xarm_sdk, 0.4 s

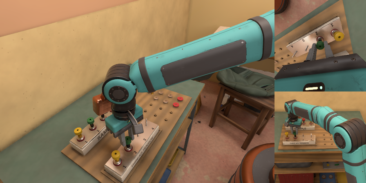R 802 211 824, 0 0 -100, 51 86 0, 26. Camera 646 530 1279, 27 -76 -59, -95 -30 -4
arm.set_servo_cartesian([802.0, 210.6, 823.6, 179.8, 0.1, 149.3])
arm.set_gripper_position(199)

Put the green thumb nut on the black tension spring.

arm.set_servo_cartesian([801.6, 210.2, 823.0, 179.8, 0.1, 91.2])
arm.set_gripper_position(0)
